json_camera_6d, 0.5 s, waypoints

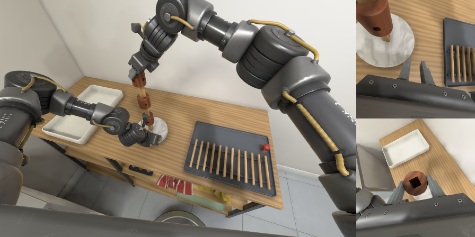R -162 -185 556, -55 23 80, 52 -65 55, 57. L -107 100 724, 33 18 93, 89 26 -37, 24. Base. Camera 728, 0 -64 -77
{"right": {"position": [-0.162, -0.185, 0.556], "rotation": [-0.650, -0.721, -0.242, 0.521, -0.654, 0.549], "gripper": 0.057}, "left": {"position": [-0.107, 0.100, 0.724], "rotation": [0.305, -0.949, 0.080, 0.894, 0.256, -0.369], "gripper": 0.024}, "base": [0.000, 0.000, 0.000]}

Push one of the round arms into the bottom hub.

{"right": {"position": [-0.162, -0.183, 0.558], "rotation": [-0.652, -0.719, -0.238, 0.520, -0.653, 0.550], "gripper": 0.047}, "left": {"position": [0.077, 0.175, 0.711], "rotation": [0.231, -0.863, 0.449, 0.944, 0.087, -0.319], "gripper": 0.024}, "base": [0.000, 0.000, 0.000]}
